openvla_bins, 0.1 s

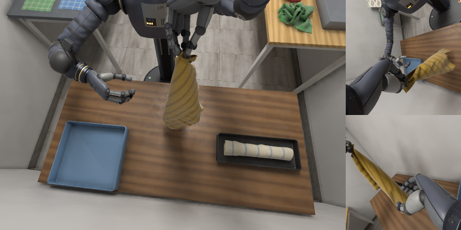R -152 -104 575, 88 -11 45, 28 91 -32, 36, tips 15 22 124, 21 72 125, 4 72 125, -12 73 121, -28 75 109. L 29 -148 373, -18 84 51, 67 48 -56, 0, tips 14 -39 125, 18 -51 126, 3 -53 125, -12 -47 122, -27 -49 110. Base. Camera 877, -3 -32 -95

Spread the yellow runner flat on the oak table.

128 128 128 128 128 128 96 128 128 128 128 128 128 128 128 128 128 128 128 128 128 128 129 127 128 128 130 130 0 128 128 128 128 128 128 128 128 128 128 128 128 128 128 128 128 128 128
